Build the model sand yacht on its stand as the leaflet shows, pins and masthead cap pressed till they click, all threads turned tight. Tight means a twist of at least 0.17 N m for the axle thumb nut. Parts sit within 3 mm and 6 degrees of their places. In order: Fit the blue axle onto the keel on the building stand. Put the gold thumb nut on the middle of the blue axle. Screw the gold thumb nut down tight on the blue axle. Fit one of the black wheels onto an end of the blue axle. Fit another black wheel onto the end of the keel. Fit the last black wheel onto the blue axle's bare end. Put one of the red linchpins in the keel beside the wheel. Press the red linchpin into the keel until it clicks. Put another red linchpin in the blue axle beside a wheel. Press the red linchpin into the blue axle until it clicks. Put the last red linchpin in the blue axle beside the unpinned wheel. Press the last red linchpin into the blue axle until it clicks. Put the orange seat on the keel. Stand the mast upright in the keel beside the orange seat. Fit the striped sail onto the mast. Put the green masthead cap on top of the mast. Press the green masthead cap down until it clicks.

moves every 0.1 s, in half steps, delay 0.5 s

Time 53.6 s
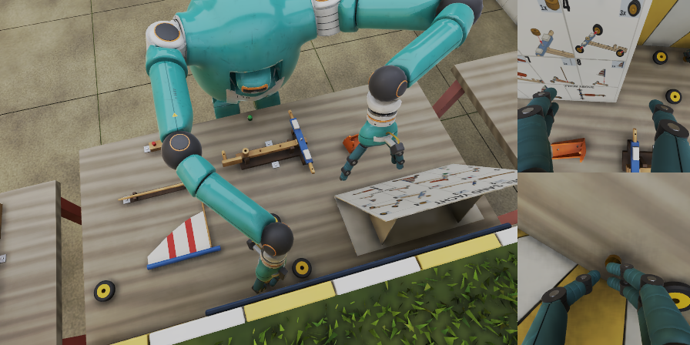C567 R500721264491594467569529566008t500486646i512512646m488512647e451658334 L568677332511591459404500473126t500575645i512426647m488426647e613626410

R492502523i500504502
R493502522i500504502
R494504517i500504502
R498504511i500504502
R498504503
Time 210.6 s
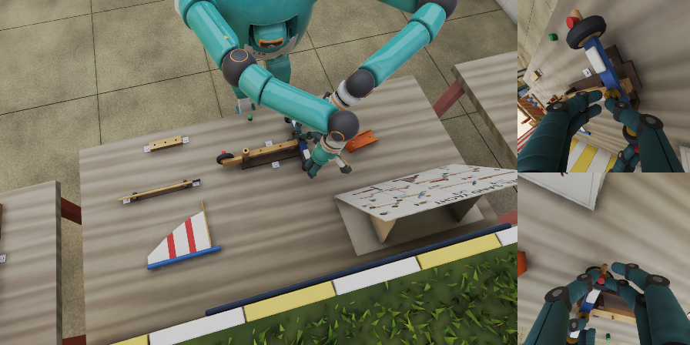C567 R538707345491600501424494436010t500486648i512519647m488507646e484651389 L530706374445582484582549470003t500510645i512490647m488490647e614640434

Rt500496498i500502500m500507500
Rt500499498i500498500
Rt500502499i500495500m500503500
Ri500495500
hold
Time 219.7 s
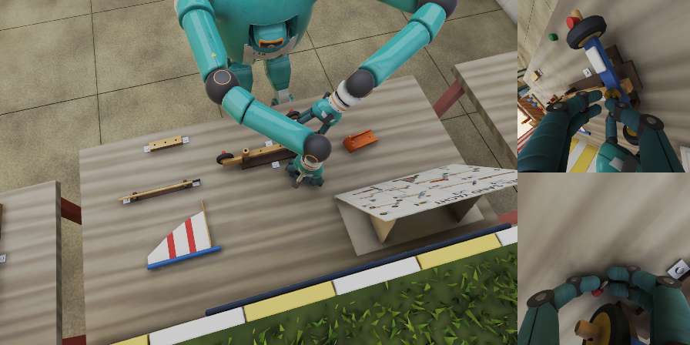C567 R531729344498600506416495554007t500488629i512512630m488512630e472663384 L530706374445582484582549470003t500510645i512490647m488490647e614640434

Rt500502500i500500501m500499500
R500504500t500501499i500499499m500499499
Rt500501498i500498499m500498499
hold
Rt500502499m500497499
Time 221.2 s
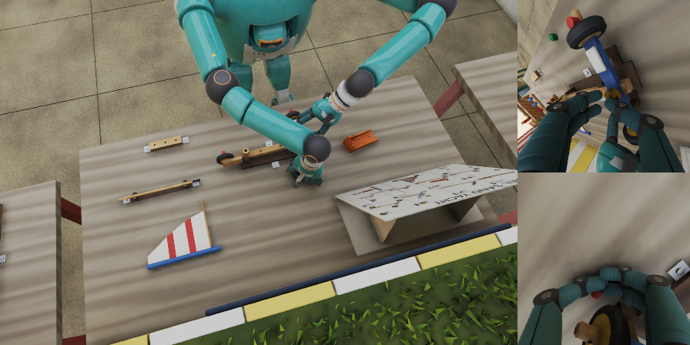C567 R531730344498600506416495554000t500493628i512504630m488506630e472663384 L530706374445582483582549470003t500510645i512490647m488490647e614640434

R453496481500482500500m500498499
R462498478500458500500
R476500478500436500500
R486500477500426500500
R489500476499426502500
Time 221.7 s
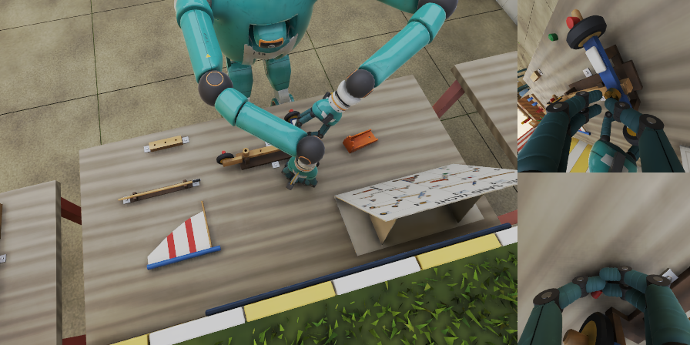C567 R524729343498600506414495551000t500493629i512503630m488505630e465662382 L530706374445582484582549470003t500510645i512490647m488490647e614640434

R488500478499424502500
R488500478500424500500
R488500478500424500500
R488502478500424500500
R488502478498426499500
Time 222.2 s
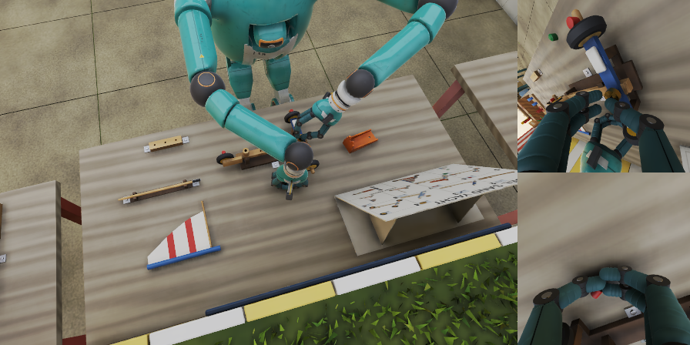C567 R517728337495600504400495499000t500493629i512503630m488505630e463662381 L530706374445582484582549470003t500510645i512490647m488490647e614640434

R490500479498432499500
R491500485499446502500
R495502490499462502500
R497502493500480500500
hold
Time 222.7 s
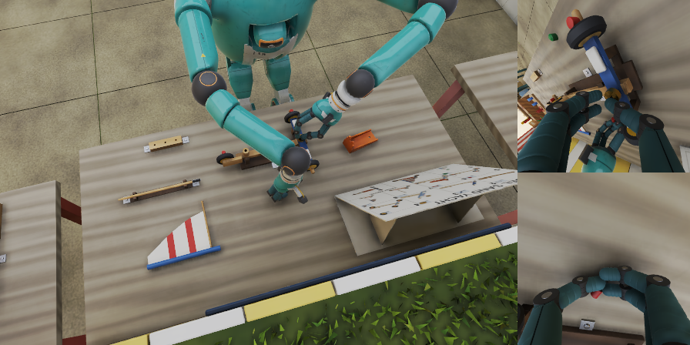C567 R514728331494600500424495435000t500493629i512503630m488505630e463661381 L530706374445582484582549470003t500510645i512490647m488490647e614640434

hold
hold
hold
hold
R500504500
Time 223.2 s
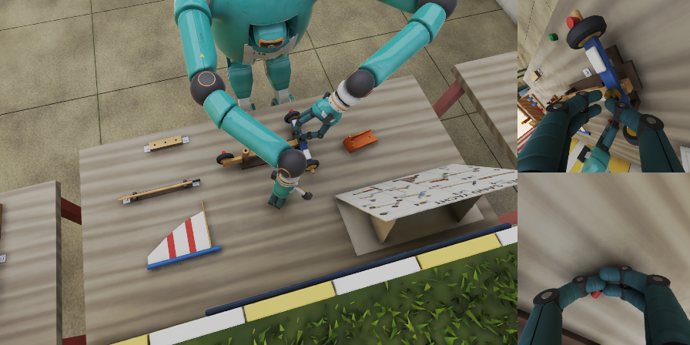C567 R512728329494600497447495415000t500493629i512503630m488505630e462661381 L530706374445582484582549470003t500510645i512490647m488490647e614640434

R500508500
R500510500t500501500 Lt500512504
R501508498m500497498
R501508498
R500500500
hold
Rm500498499
hold
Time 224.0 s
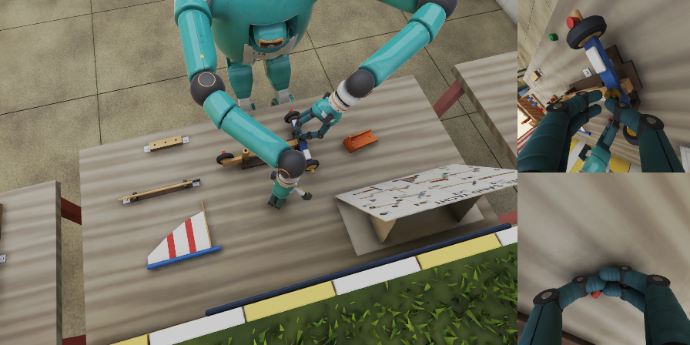C567 R512729329494600497447495416000t500493629i512503630m488505630e463662381 L530706374445582484582549470003t500510645i512490647m488490647e614640434

hold
hold
hold
Rt500501500i500499500m500499500
Rt500499500i500501500m500501500
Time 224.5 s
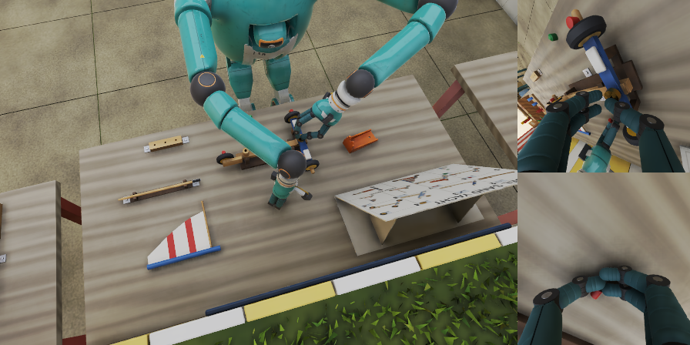C567 R512729329494600498447495416000t500493629i512503630m488505630e463662381 L530706374445582484582549470003t500510645i512490647m488490647e614640434

Rt500498500i500502500m500502500
Rt500496500i500504500m500504500
Rt500495500i500505500m500505500 Lt500513505
Rt500488500i500513500m500512500
hold
Rt500492501i500509501
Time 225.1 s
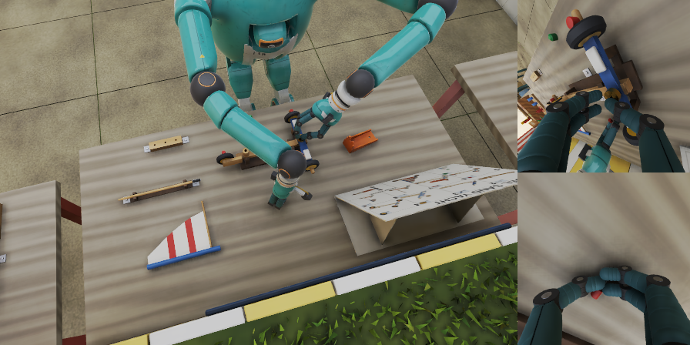C567 R512729329494600498447495416000t500492629i512504630m488506630e463662381 L530706374445582484582549470003t500510645i512490647m488490647e614640434

Rt500495501m500503501
Rt500496501
hold
hold
hold
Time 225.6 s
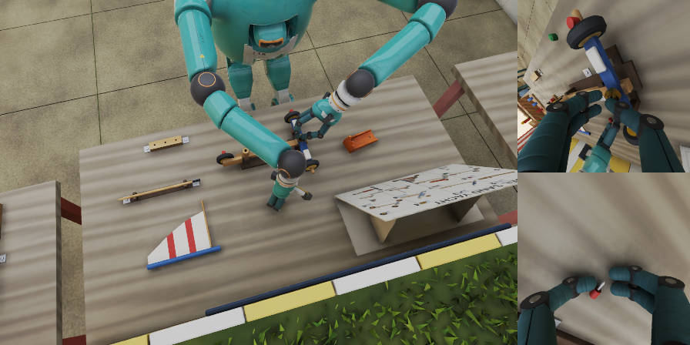C567 R512729329494600498447495416019t500481629i512517630m488518630e463662381 L530706374445582484582549470003t500510645i512490647m488490647e614640434

Rt500499501
hold
R501498498
R501488498
R500476500t500501501
R498466499500508500500t500502500
R498464499500520500500
R498474499499546497500
R499484502498570496500 Lt500512504
R498488503498588496500t500501500
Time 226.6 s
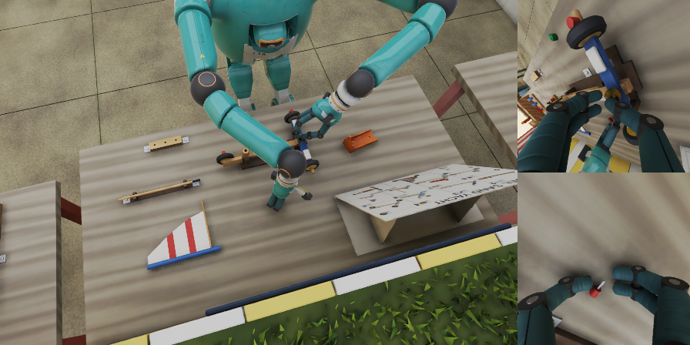C567 R512727329494600498447495416024t500477630i512518631m488519631e462661381 L530706374445582484582549470003t500510645i512490647m488490647e614640434

R498488503498598496500
R497486501498604496500
R499486502499604494500
R498486503499604494500
R497488505499604497500
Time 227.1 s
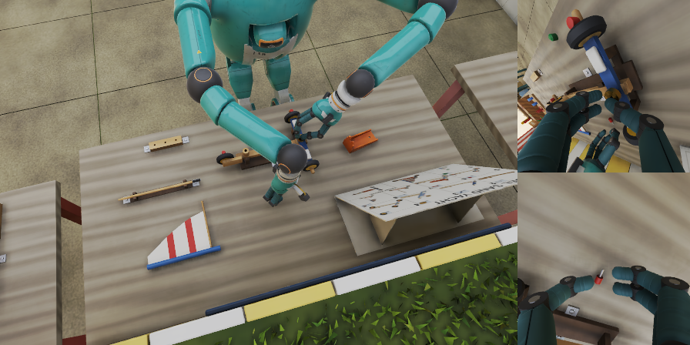C567 R512720329495600498418495443022t500479630i512518631m488519631e460657381 L530706374445582484582549470003t500510645i512490647m488490647e614640434

R496490507499604497500
R496492507500604496500
R493492507500604496500
R494492510502604497500
R496498509504604498500
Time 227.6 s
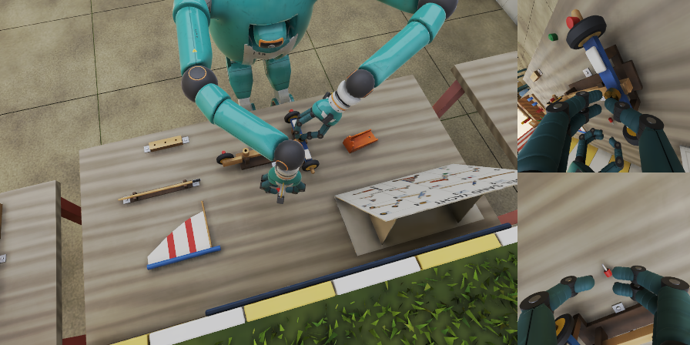C567 R512716330498600499406499535022t500480630i512518631m488519631e457655380 L530706374445582484582549470003t500510645i512490647m488490647e614640434

R496504507504606498500
R496508507504604498500
R497512505504602498500
R498518503504596498500
R498522503504584498500 Lt500513505
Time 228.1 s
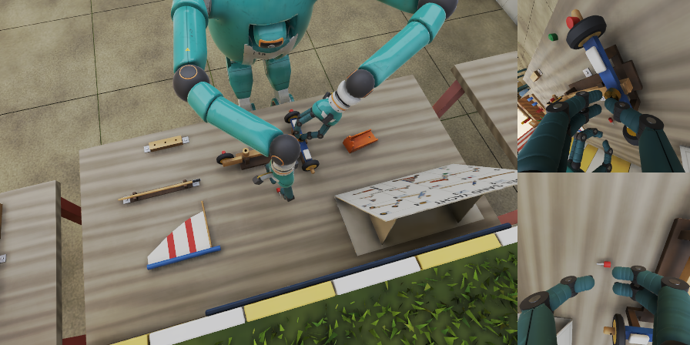C567 R510714333501600500475500597022t500480630i512518631m488519631e452654380 L530706374445582484582549470003t500510645i512490647m488490647e614640434

R498534503504554498500
R500542500501526498500
R500530500
hold
R499500497
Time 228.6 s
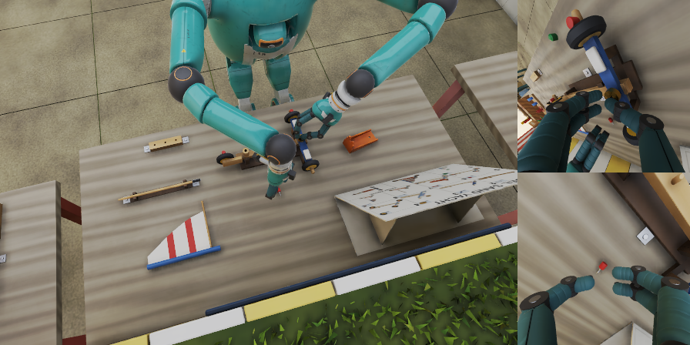C567 R510717334503600501562497578022t500480630i512518631m488519631e449656380 L530706374445582484582549470003t500510645i512490647m488490647e614640434

hold
hold
hold
Lt500513504
R500502500
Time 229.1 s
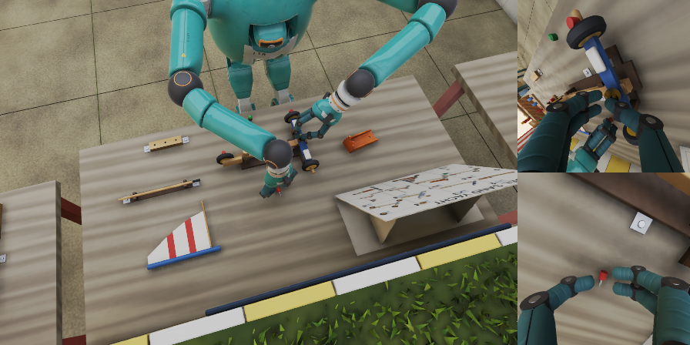C567 R509723335505600501576496565022t500480630i512518631m488519631e449659380 L530706374445582484582549470003t500510645i512490647m488490647e614640434

R500504500502498501500
R500506500502496501500
R500506500500496500500
R500506500500496500500
R498506499500496500500
R500506500500496500500
R500506500500496500500
R500506500
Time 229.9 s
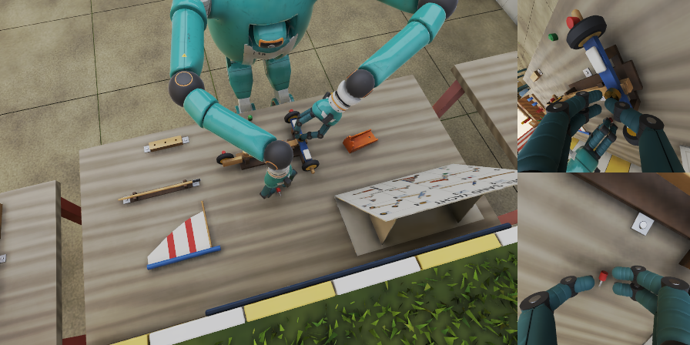C567 R510724335504600501574496567022t500480630i512518631m488519631e449660380 L530706374445582484582549470003t500510645i512490647m488490647e614640434

R500508500500498500500
R500510500
R501512498502498501500
R499512497
R500512500 Lt500512504
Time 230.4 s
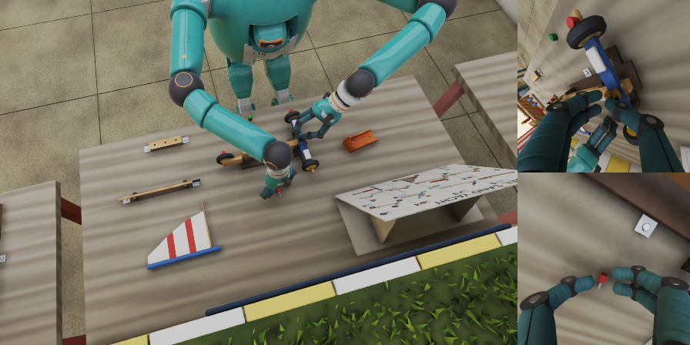C567 R509725335504600502572496569022t500480630i512518631m488519631e449660380 L530706374445582484582549470003t500510645i512490647m488490647e614640434

R500512500
R501510498
R501508498
R500508500
R500510500
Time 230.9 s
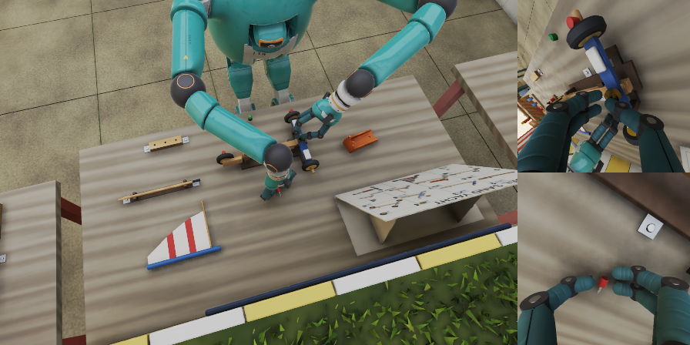C567 R509728335504600502571496570022t500480630i512518631m488519631e450662380 L530706374445582484582549470003t500510645i512490647m488490647e614640434

R500500500
hold
hold
Lt500513505
hold
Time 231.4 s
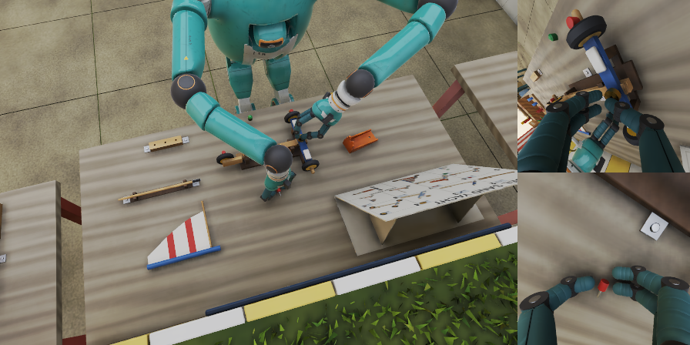C567 R509729335504600502571496570021t500480629i512518631m488519631e450663380 L530706374445582483582549470003t500510645i512490647m488490647e614640434

hold
Rt500505500i500495500m500495500
hold
Ri500495500m500495500
Rt500503500i500495500m500495500
Rt500503500i500495500m500495500
Rt500503500i500495500m500495500
Rt500504500i500495500m500495500
Rt500499500i500495500m500499500
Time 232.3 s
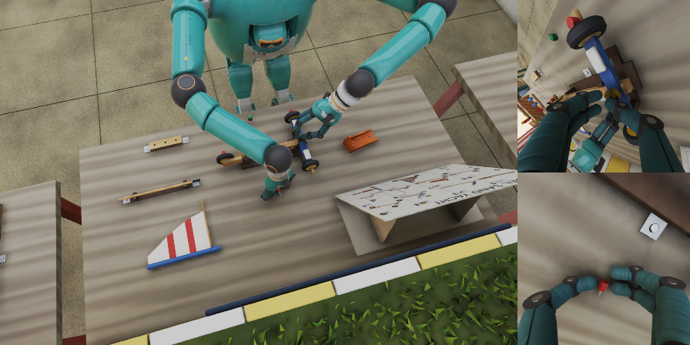C567 R509729335504600502571496570014t500484630i512515631m488515631e450662380 L530706374445582484582549470003t500510645i512490647m488490647e614640434

Rt500500498i500500499m500498498
Rt500502497i500499498m500497497 Lt500512505
R499504497m500497498
Rt500504499m500497499
R500504500
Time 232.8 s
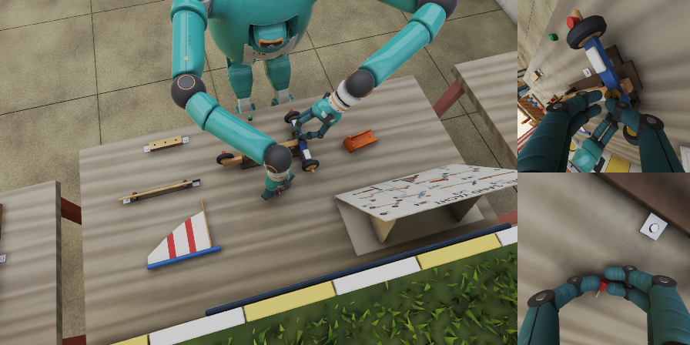C567 R509729335504600502571496570004t500487630i512508631m488510632e450662380 L530706374445582484582549470003t500510645i512490647m488490647e614640434

Lt500513504
R500504500t500502499
Rm500496498
hold
hold
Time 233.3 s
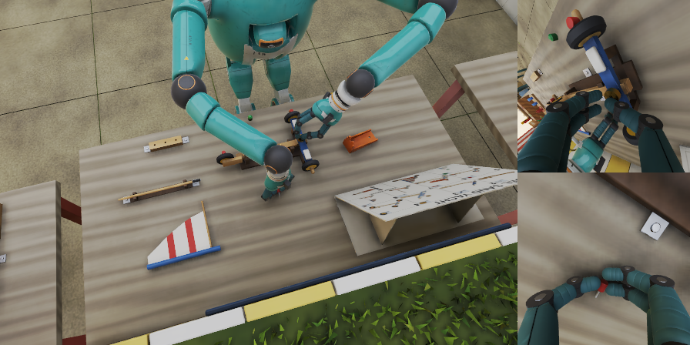C567 R509729335504600502571496570003t500488629i512506629m488509631e450663380 L530706374445582484582549470003t500510645i512490647m488490647e614640434

R500502500
hold
hold
R500486500
R500470500
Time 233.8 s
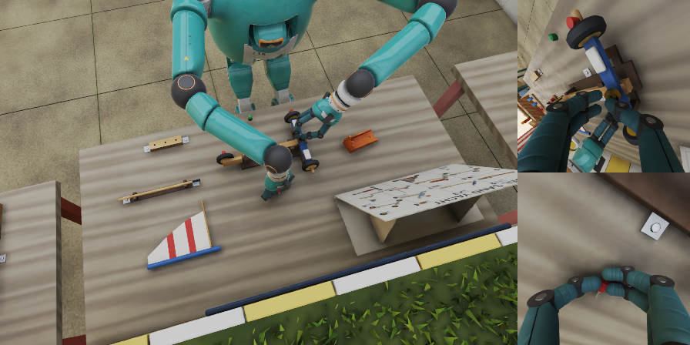C567 R509729335504600502571496570002t500488628i512506629m488509631e450663380 L530706374445582484582549470003t500510645i512490647m488490647e614640434

R499452497
R497440501500506496500
R490434508504528479500
R481434514510552462500 Lt500513504
R474436519515570448500
R472436525519576441500
R468442532528576437500
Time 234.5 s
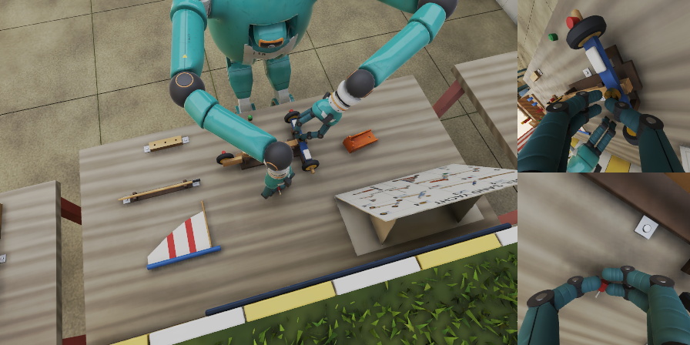C567 R509722335504600502571496570003t500488629i512506629m488509631e448658380 L530706374445582484582549470003t500510645i512490647m488490647e614640434

R465450537538572437500
R458458539544566436500
R456464543548560436500
R455466545554554435500
R457470544558546435500
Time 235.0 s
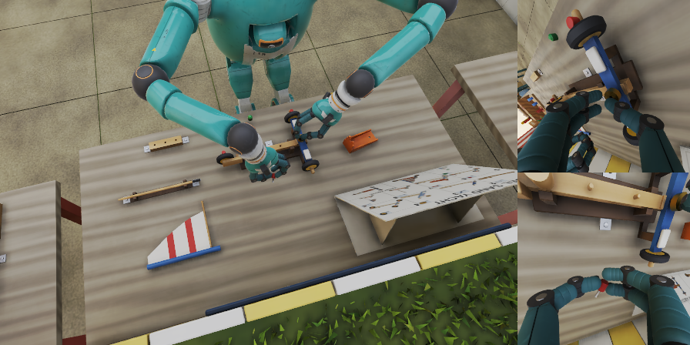C567 R505704340545589499587456522003t500488629i512506629m488509631e415658386 L530706374445582484582549470003t500510645i512490647m488490647e614640434

R463488538558534440500
R468508532556526443500
R471524527551520447500e466564552
R476540523545514453500e481580545
R483548515533508464500
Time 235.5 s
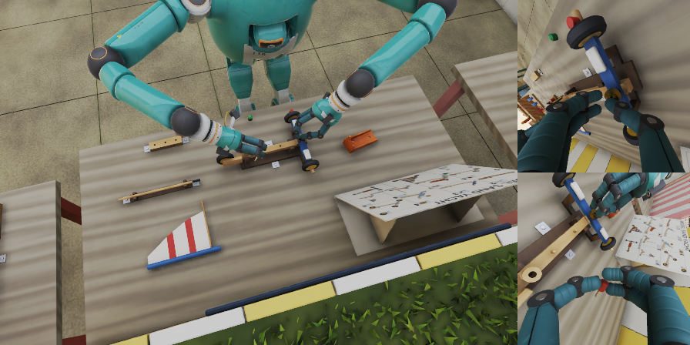C567 R494691352586551490541422453003t500488629i512506629m488509631e386660407 L530706374445582484582549470003t500510645i512490647m488490647e614640434

R491546506517504480500
R499534502 Lt500512505
Rt500501500m500495497
hold
hold
